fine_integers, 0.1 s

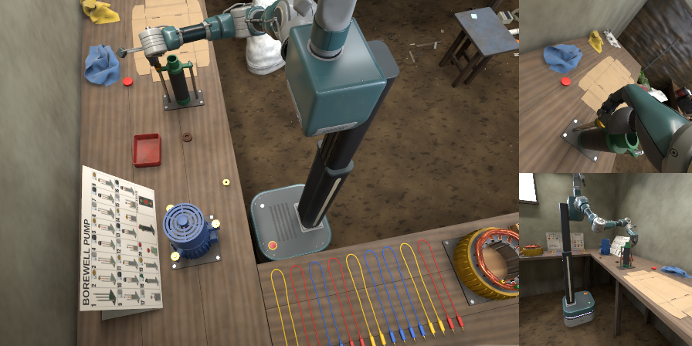R 472 -459 1029, 0 0 -100, 12 -99 0, 0, tips 27 51 118, 22 57 124, 6 59 123, -10 43 56, -22 42 51. Base. Camera 344 518 2036, -13 -41 -90, -97 23 3
47215,-45919,102909,31337,1914,-23,0,2652,5116,11815,2192,5707,12437,582,5885,12348,-1047,4259,5583,-2196,4176,5081,0,0,0

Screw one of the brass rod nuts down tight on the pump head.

46966,-45624,102839,31388,2008,-52,0,2005,5716,11517,2132,4746,12085,587,5076,11998,-1054,4250,5613,-2140,4134,5112,-2,9,0
